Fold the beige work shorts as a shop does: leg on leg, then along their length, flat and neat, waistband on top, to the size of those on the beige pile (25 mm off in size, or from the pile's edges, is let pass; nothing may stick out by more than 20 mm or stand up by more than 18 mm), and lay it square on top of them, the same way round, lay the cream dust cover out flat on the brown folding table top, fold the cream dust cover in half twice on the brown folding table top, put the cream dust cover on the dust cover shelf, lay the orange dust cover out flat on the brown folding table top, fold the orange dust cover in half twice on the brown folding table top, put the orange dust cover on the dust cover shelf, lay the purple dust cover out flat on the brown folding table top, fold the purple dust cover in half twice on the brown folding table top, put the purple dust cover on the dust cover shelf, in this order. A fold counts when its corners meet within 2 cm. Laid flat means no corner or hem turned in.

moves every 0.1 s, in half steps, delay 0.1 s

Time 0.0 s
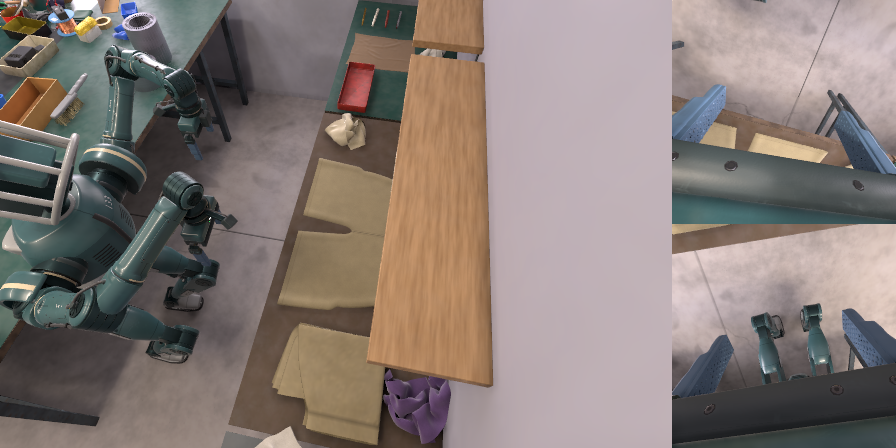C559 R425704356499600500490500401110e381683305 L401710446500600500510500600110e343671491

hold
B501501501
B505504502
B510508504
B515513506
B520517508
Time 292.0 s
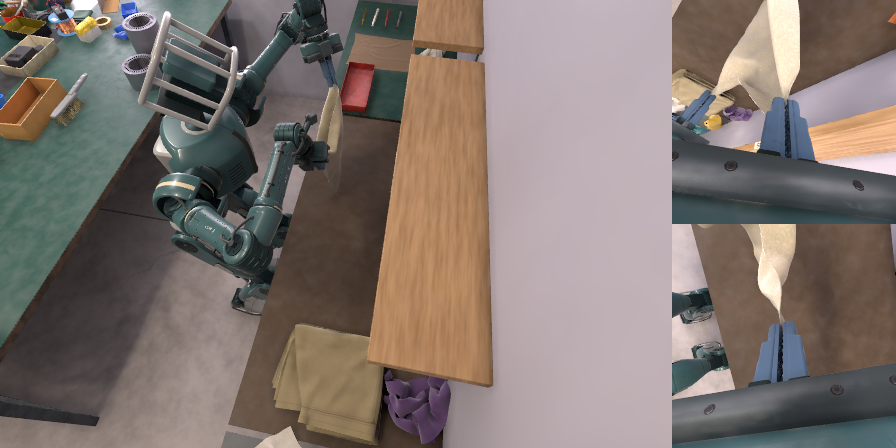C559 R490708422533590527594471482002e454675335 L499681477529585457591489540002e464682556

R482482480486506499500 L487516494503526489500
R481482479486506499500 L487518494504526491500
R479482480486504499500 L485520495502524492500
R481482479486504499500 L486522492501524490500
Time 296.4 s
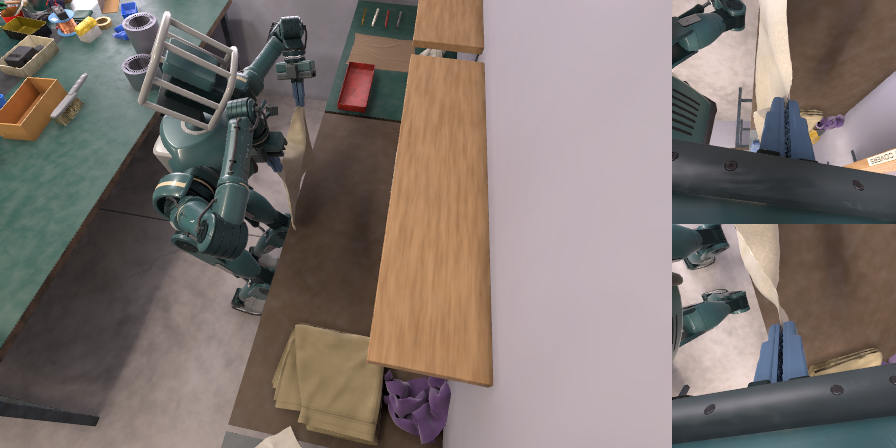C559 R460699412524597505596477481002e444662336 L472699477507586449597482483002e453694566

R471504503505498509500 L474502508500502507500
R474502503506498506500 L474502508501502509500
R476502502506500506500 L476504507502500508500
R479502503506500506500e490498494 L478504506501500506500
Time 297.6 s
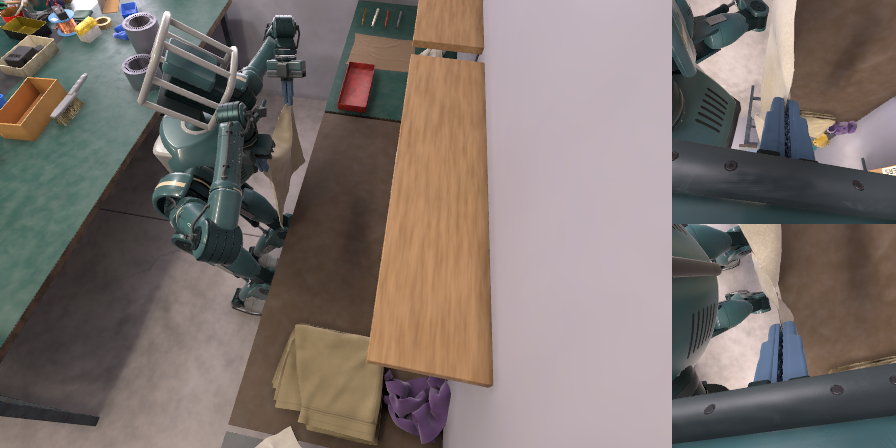C559 R452700413516598511597486482002e442662333 L464700479500586449598489482002e450696568

hold
hold
hold
hold
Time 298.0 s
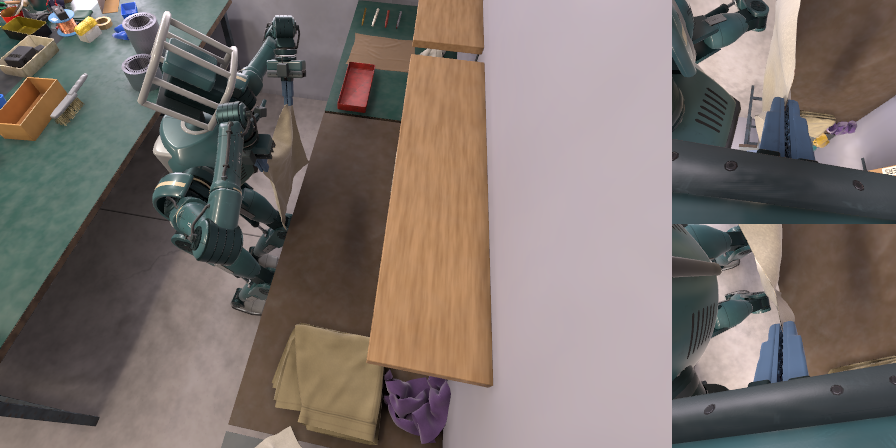C559 R452700413516598511597486482002e442662333 L464700479500586449598489482002e450696568

hold
hold
hold
hold
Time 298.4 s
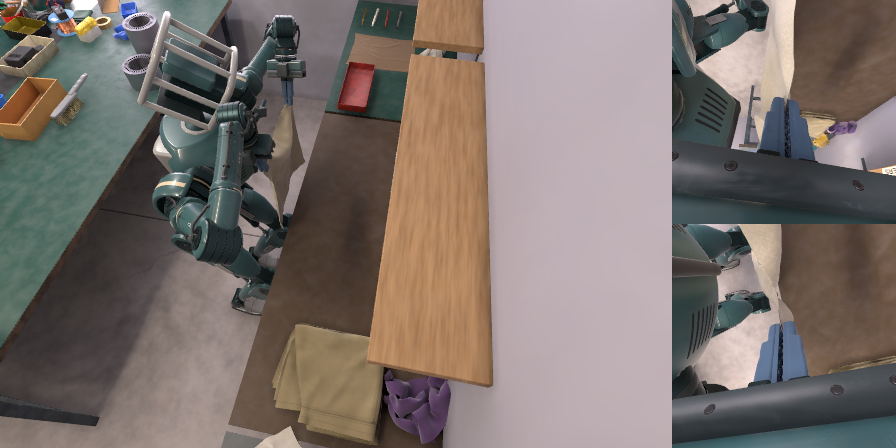C559 R452700413516598511597486482002e442662333 L464700479500586449598489482002e450696568

hold
hold
hold
hold
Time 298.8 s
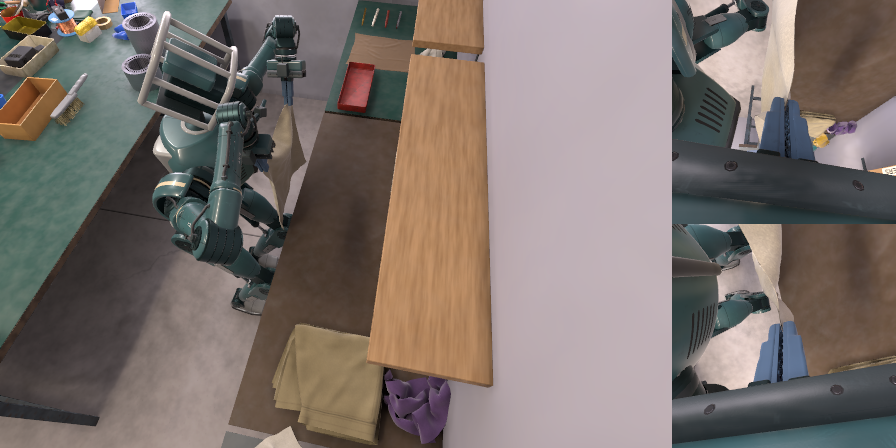C559 R452700413516598511597486482002e442662333 L464700479500586449598489482002e450696568

hold
hold
hold
hold
R500512500499502503500 L500512500502500503500
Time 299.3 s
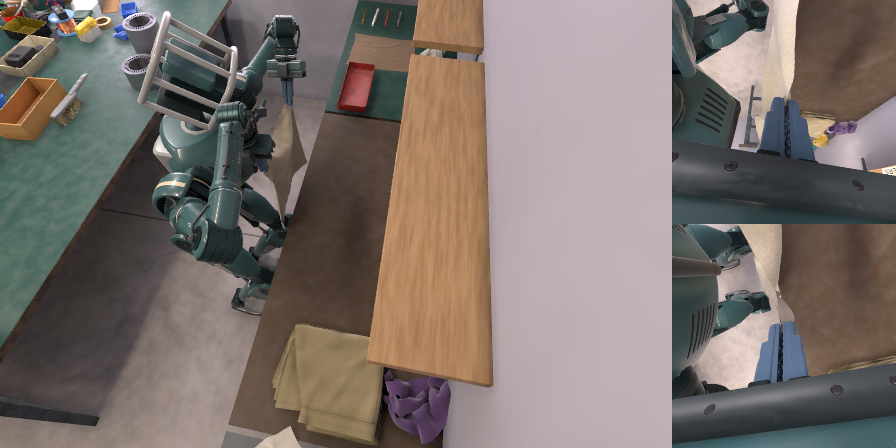C559 R452700413516598511597486482002e442662333 L464700479500586449598489482002e450696568

R500526500498502508500 L500526500504500507500
R500540500498500513500 L500540500505500509500
R502550499497500515500 L500550500505500509500
R503556498496500514500 L502556499505500509500
